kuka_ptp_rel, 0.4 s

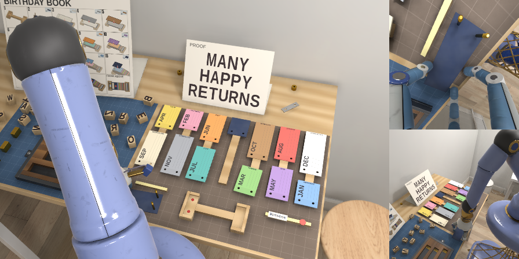R joints -38 39 2 132 -5 9 -139, 314 209 15, 0 0 -100, -100 -5 0, 62, tips 0 -55 147, 26 15 146, -28 16 146. Torso joints 580. Base. Camera -57 -171 896, 58 24 -78, 30 -95 -7

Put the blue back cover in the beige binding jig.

PTP_REL {A1 -0.41, A2 -0.59, A3 0.28, A4 2.64, A5 -3.54, A6 -2.04, A7 -2.87}
GRIP(62.9)
